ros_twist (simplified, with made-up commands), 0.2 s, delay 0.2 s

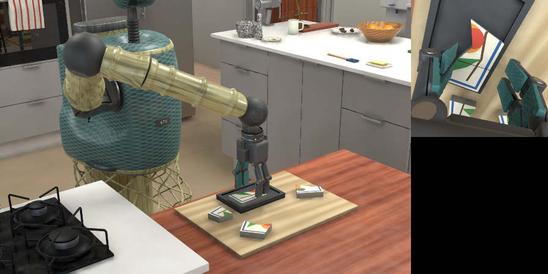R 716 -66 72, -1 0 -100, 100 3 -1, 69. Camera 1803 -1166 818, -71 61 -36, 66 75 -3

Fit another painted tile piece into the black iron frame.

twist: {linear: {x: 0.104, y: 0.205, z: -0.013}, angular: {x: 0.01, y: -0.01, z: 0.93}}
gripper: {position: 0.095}
